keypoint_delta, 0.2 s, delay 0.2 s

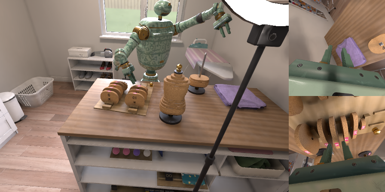R -53 495 983, 46 88 -9, 17 1 99, 30. L 580 157 1105, 23 70 -68, -41 70 58, 29. Base. Camera 1443, 2 53 85, 100 -5 0

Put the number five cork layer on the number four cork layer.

R505510498500501505499500496 L500500500 B500500500
